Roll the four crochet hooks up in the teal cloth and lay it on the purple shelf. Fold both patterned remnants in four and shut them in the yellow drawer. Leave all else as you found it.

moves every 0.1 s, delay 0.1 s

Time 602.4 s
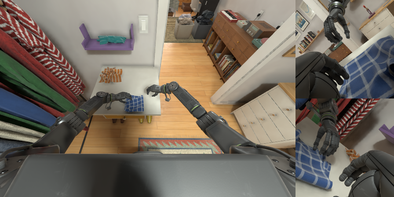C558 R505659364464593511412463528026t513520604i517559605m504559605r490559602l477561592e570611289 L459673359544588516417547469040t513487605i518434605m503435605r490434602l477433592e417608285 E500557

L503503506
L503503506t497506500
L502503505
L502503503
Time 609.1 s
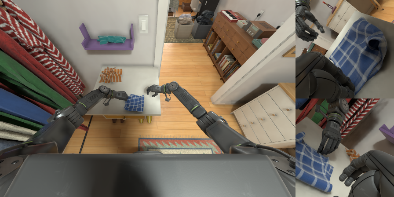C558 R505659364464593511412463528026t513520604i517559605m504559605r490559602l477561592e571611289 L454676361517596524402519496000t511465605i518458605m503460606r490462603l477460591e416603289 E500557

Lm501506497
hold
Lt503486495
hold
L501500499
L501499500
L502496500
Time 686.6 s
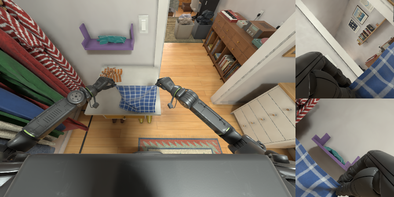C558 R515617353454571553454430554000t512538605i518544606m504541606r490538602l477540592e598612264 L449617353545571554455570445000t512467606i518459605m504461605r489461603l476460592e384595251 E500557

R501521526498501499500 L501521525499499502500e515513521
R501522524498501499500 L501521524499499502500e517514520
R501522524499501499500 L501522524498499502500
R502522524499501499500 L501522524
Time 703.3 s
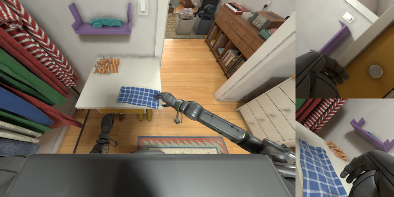C558 R519633332460585535437447556041t513512605i518566605m503566605r490566602l477568592e610602259 L440667317503557582494582443041t513488605i518434605m503433606r490433602l476431592e419618212 E500557

L519500495505508497500
hold
hold
hold
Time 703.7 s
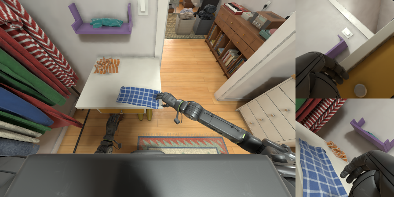C558 R519633332460585535437447556041t513512605i518566605m503566605r490566602l477568592e610602258 L448667316514550585492587451041t513488605i518434605m503433606r490433602l476431592e421619214 E500557

L501502503500499500500
L502504507500498500500
L504506513501496500500
L505508517501496500500
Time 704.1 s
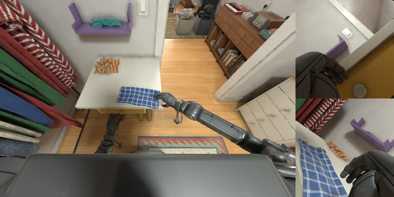C558 R519633332460585535437447556041t513512605i518566605m503566605r490566602l477568592e610602259 L449667317514550586492587451041t513488605i518434605m503433606r490433602l476431592e422620215 E500557

L505508519501496500500
L504507518501496500500
L502505517
L501503514
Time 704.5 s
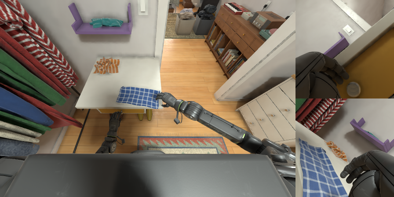C558 R519633332460585535437447556041t513512605i518566605m503566605r490566602l477568592e610602258 L450670323510549587495587452041t513488605i518434605m503433606r490433602l476431592e426624219 E500557

L500502511
L500501508
L500501505
hold
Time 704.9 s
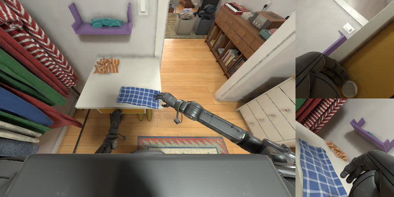C558 R519633332460585535437447556041t513512605i518566605m503566605r490566602l477568592e610602258 L450670328509548587495587452041t513488605i518434605m503433606r490433602l476431592e428625223 E500557

hold
hold
Lt500493500i500506500m500506500r500505500l501506500
Lt500487500i500511500m500512500r500511500l501511500
Lt500487500i500512500m500513500r500512500l500512500
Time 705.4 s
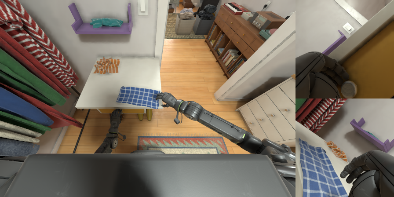C558 R519633332460585535437447556041t513512605i518566605m503566605r490566602l477568592e610602258 L450670328509549587495587452039t513486605i518435606m503435606r490434602l477432592e428625224 E500557

Lt500495499i500503499m500502499r500507500l500507500
Lt502483495i500509497m501504498r500506500l500506500
Lt504470486i499517494m501507497
Lt505462479i499523491m501511496
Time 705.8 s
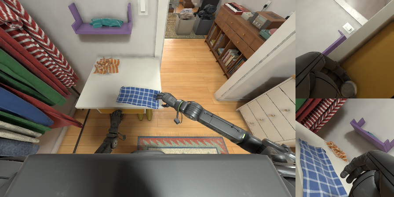C558 R519633332460585535437447556041t513512605i518566605m503566605r490566602l477568592e610602258 L450670328509549587495587452019t513475604i518443605m503444605r490446602l477444592e428625224 E500557

Lm500509496
Li499524490m500510496r500502500l500502500
hold
Ll500501500
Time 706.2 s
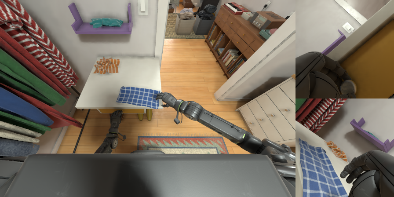C558 R519633332460585535437447556041t513512605i518566605m503566605r490566602l477568592e610602258 L450671328509549587495587451014t513472603i520444605m503446604r490449602l477448592e428625223 E500557

Lt504468482i496522491m501509496
Lt504470485i495520492m501508497
Lt503473487i495518493m500507497
Lt504474488i497518494
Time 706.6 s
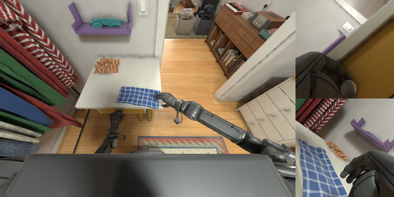C558 R519633332460585535437447556041t513512605i518566605m503566605r490566602l477568592e610602258 L450671328509549587495587451015t513473604i520444605m504447604r490450602l477448592e428625223 E500557

Lt503481492i498514495m500505498
Lt503484494i499512496m501504498
Lt503484495m501503499
Lt503482494
Lt503479492i498513496m500504498
Lt503477491i498514495m500505498
Lt504475490i498516495m501506498r500501500l500501500
Lt504473488i499517494m501507497
Lt505469486i499519493m501508497
Lt505467484i499521492m500509496
Lt504474489i499517494m500507497
L500500498
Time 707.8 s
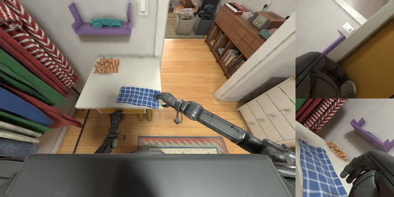C558 R519633332460585535437447556041t513512605i518566605m503566605r490566602l477568592e610602258 L450670328509549587495587451015t512474604i517445605m503447604r490451602l477449592e428625223 E500557

L499500495t505473488i500518494
L500500492t505474489i500517494
L500500488t504476490
L500500484t504479492i499516495
L500500481t503483493i499515495
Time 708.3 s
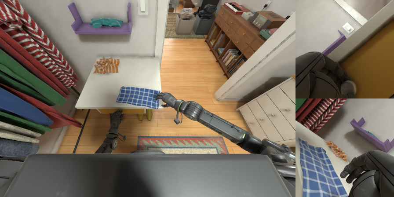C558 R519633331460585535437447556041t513512605i518566605m503566605r490566602l477568592e610602258 L450670327509549587495587451014t512472603i518443606m502446605r490451602l477449592e428625222 E500557

L500501478t501487495i499515495m501507497
L500500476t501490496i499515495
L500500477t501491497i499515496m501507497
L500500482i499514496
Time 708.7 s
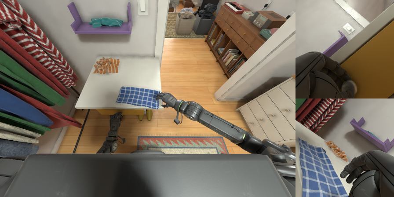C558 R519633331460585535437447556041t513512605i518566605m503566605r490566602l477568592e610602257 L450670321509549587495587451012t513467602i518442606m502444606r490451602l477449592e427623216 E500557

L500501491t501490496
hold
L500501498t501487495i499514496
L500501498t502484493i499515495m501507497
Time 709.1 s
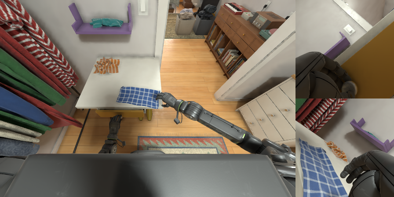C558 R519633332460585535437447556041t513512605i518566605m503566605r490566602l477568592e610602258 L450670319509549587495587451012t513468602i518442606m502444606r490451602l477449592e427623216 E500557

Lt502483492i499516495
hold
L500501498t502484493m501508497
L500501494
L500501488
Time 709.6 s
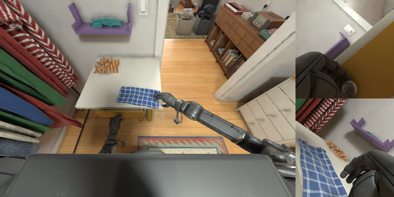C558 R519633332460585535437447556041t513512605i518566605m503566605r490566602l477568592e610602258 L450670318509549587495587451011t514467602i519442606m503444606r490451602l477449592e427622216 E500557

L500501479t501486494i498515495m501507497
L500501473t501487495
L500501469t501488495i499514496
L500501468
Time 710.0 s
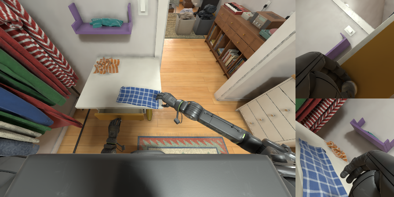C558 R519633332460585535437447556041t513512605i518566605m503566605r490566602l477568592e610602258 L450670310509549587495587451012t513467602i518442606m503444606r490451602l477449592e427620210 E500557

L500501468
L500501468t502487494
L500501468t502485493i499515495
L500501468t502484493i498516495
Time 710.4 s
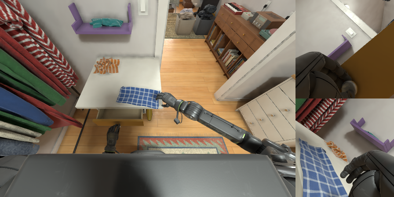C558 R519633332460585535437447556041t513512605i518566605m503566605r490566602l477568592e610602258 L450670299509549587495587451012t514467602i519442606m503444606r490451602l477449592e426616204 E500557

L500501468t502483493i498517495m501508497
L500501470t502482492
L500501474t502483492
L500501479t502484493i499516495
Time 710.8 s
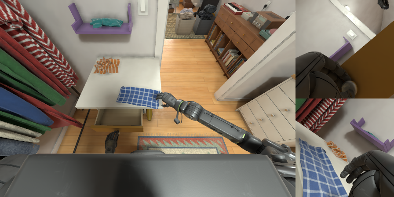C558 R519633332460585535437447556041t513512605i518566605m503566605r490566602l477568592e610602259 L450670290509549587495587451012t514467602i518442606m503444606r490451602l477449592e426614199 E500557

L500501487t502486494i499515495m500507497
Lt502487494
Lt502487495i499514496
Lm501506498
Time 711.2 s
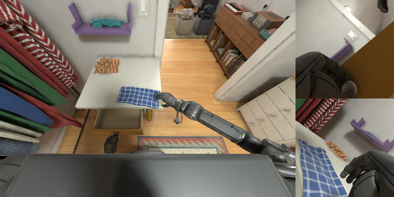C558 R519633332460585535437447556041t513512605i518566605m503566605r490566602l477568592e610602259 L450670286509549587495587451012t514467602i518442606m503444606r490451602l477449592e426612197 E500557

Lt502486494i499515496
Lt502485494
L500501498
L500501495
L500501491t502487494
L500500487
L500500484t502488495i499514496
L500501482
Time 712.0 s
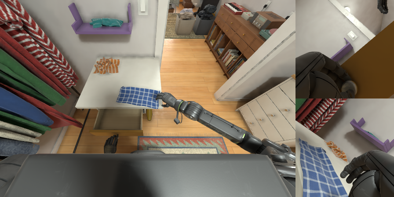C558 R519633332460585535437447556041t513512605i518566605m503566605r490566602l477568592e610602258 L450670284509549587495587451012t514467602i518442606m503444606r490451602l477449592e426611196 E500557

L500501484
L501501486
L501501490
hold
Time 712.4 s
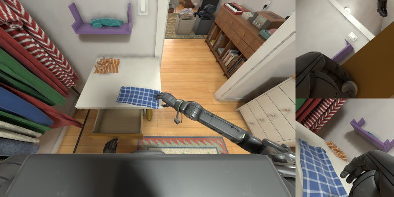C558 R519633332460585535437447556041t513512605i518566605m503566605r490566602l477568592e610602259 L450670279509549587495587451012t514468602i518442606m503444606r490451602l477449592e426609194 E500557

hold
hold
hold
L500501497
L500501494
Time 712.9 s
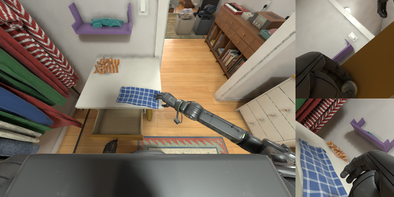C558 R519633332460585535437447556041t513512605i518566605m503566605r490566602l477568592e610602259 L450670277509549587495587451012t513468602i518442606m503444606r490451602l477449592e426609193 E500557

L500501490
L501501487
L501501485
L500501485
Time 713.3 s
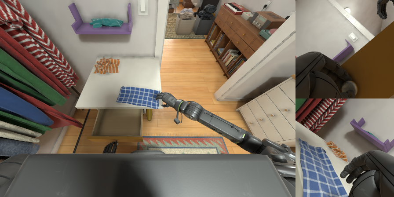C558 R519633332460585535437447556041t513512605i518566605m503566605r490566602l477568592e610602259 L450670274509549587495587451012t513468602i518442606m503444606r490451602l477449592e426608192 E500557

L500501485
L501501485
L501501487
L501501490
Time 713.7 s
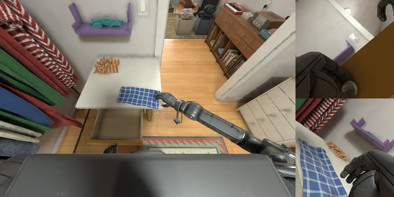C558 R519633332460585535437447556041t513512605i518566605m503566605r490566602l477568592e610602259 L450670269509549587495587451012t513468602i518442606m503444606r490451602l477449592e426606190 E500557

L500501494
hold
hold
hold
Lt501493498i499507499m500503499
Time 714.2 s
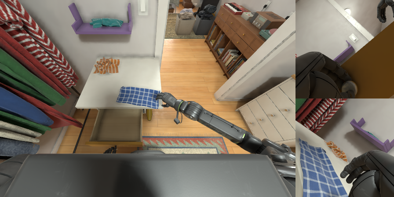C558 R519633332460585535437447556041t513512605i518566605m503566605r490566602l477568592e610602259 L450670267509549587495587451013t513468602i518441607m502444606r490451602l477449592e426606190 E500557

Lt499500500i500501500m500501500
Lt500501500i500499500m500499500r500499500l500499500
Lt500502500i500499500m500498500r500498500l500498500
Lt500503500i500498499m500498499r500497500l500497500
Lt500503500i500498499m500497499r500496500l500496500
Lt500513501i500493499m501493499r500490500l500488500
Lt499522502i499490500m501489500r500485500l500486500
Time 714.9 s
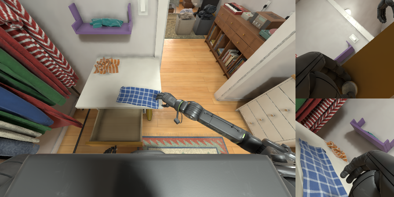C558 R519633332460585535437447556041t513512605i518566605m503566605r490566602l477568592e610602259 L450670267509549587495587452019t513471602i518438606m502440606r490447602l477445592e426606190 E500557

Lt499520502i499490500m501489500r500487501l500485500
Lr500488500l501491500
Li500498499
Ll500497500
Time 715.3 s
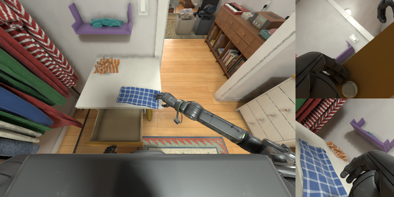C558 R519633332460585535437447556041t513512605i518566605m503566605r490566602l477568592e610602259 L450670267509549587495587452051t512492605i518428606m504429606r490431602l477429592e426606190 E500557

hold
hold
L501501499
Ll500499499
L500500499
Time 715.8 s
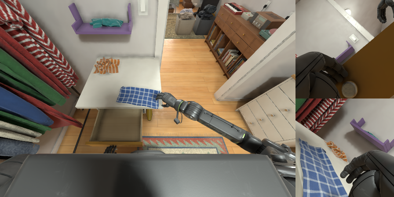C558 R519633332460585535437447556041t513512605i518566605m503566605r490566602l477568592e610602259 L450670267509549587495587452052t512493605i518428605m504428606r490428602l477426592e426606190 E500557

L500500499l500500499
hold
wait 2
Ll500500501
hold
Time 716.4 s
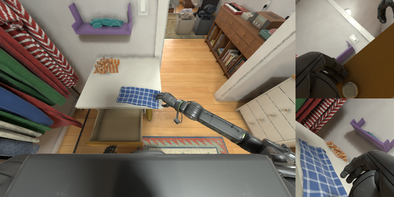C558 R519633332460585535437447556041t513512605i518566605m503566605r490566602l477568592e610602259 L451670267509549587495587452052t512493605i518428605m504428606r490428602l477426591e426605189 E500557

hold
L500498496499501500500
L499494493498503500500
L498488489496506501500e479480491
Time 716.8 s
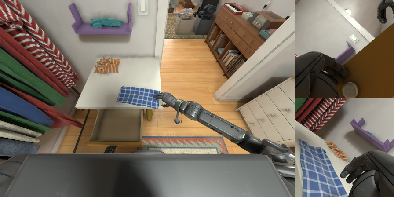C558 R519633332460585535437447556041t513512605i518566605m503566605r490566602l477568592e610602259 L451670267509549587495587451052t512493605i518428605m504428606r490428602l477426592e426605189 E500557

L498483488495508501500
L499478492493511502500
L499473498492514502500
L499470502492516502500
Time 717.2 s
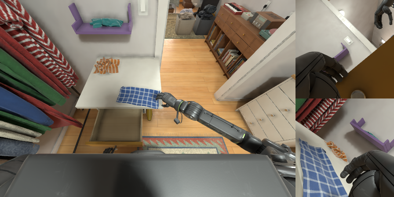C558 R519633332460585535437447556041t513512605i518566605m503566605r490566602l477568592e610602259 L450663263517555581488583446052t512493605i518428605m504428606r490428602l477426592e415594186 E500557

L500468504493516502500
L500470508493516503500e449465520
L502472512493516503500e439467539
L502475517493516503500e439470551
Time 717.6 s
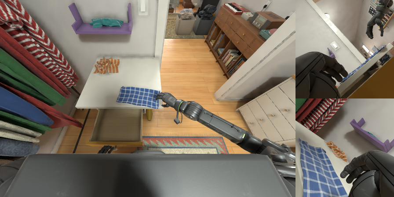C558 R519633332460585535437447556041t513512605i518566605m503566605r490566602l477568592e610602259 L450653264529563573476578442052t512493605i518428605m504428606r490428602l477426592e403585188 E500557

L503477520494516504500e446472556
L503478523494517504500e454472558
L504479523494516504500e461472561
L504482519495514503500e470474556
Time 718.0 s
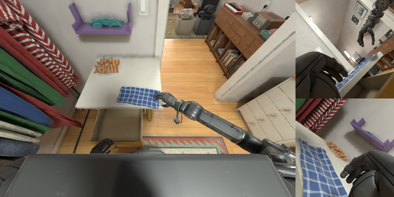C558 R519633332460585535437447556041t513512605i518566605m503566605r490566602l477568592e610602259 L451645271539570560461572442052t512493605i518428605m504428606r490428602l477426592e384576206 E500557

L503487515497511503500e479478547
L502493508e488485530
hold
L501500500500500500500
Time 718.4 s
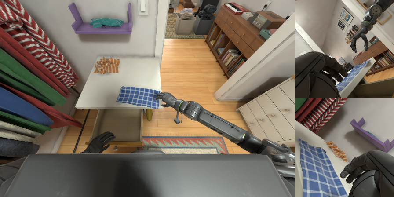C558 R519633332461585535437447556041t513512605i518566605m503566605r490566602l477568592e610602258 L452639276544574550451567444052t512493605i518428605m504428606r490428602l477426592e375569222 E500557

hold
hold
L501502500500500500500
hold
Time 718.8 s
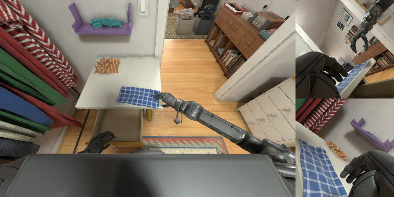C558 R519633332460585535437447556041t513512605i518566605m503566605r490566602l477568592e610603259 L452639276544574550451567444052t512493605i518428605m504428606r490428602l477426592e375569223 E500557

hold
R497500504500498498500t500496500i500505500m500505500r500505500l500505500 L504500507499502502500t500497500i500502500m500501499r500501500l500501500e497497511
R492500510499496496500 L508498517498504504500t501492499i500505500m500503499e495496519
R486501518498493494500 L512496531496506506500t500499500i500501500m500501500e495498525
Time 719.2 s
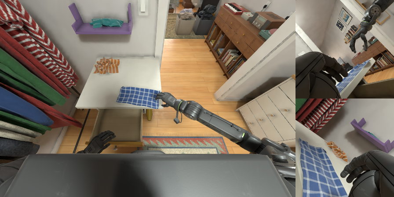C558 R517633334461586534435448555047t513510605i518569605m503569605r490570602l477572592e609602262 L453639279544576548448565445048t513490604i518430605m504429605r490429602l477427592e374568226 E500557

R481501525497491491500 L515495542495508508500e498505520
R478500528497489490500 L518494547494509509500e502516510
R477499529498489490500 L519493548494510509500e512536493
R478499528498488490500 L520492548494510509500e524558483
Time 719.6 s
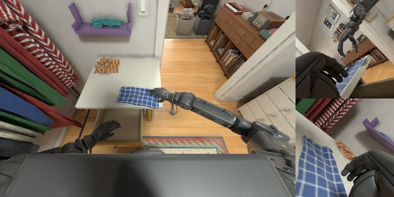C558 R511633341467590528425457550049t513509605i518571605m503570605r490571602l477573592e606599274 L458637292541582540438557446049t512491605i518430605m504429605r490429602l477427592e374571229 E500557

R478499527498488490500 L517492549494509510500
R477499528497489489500 L518491549494510510500
R478499528497489490500 L518492548494509509500
R481499524498491491500 L515493542495508508500
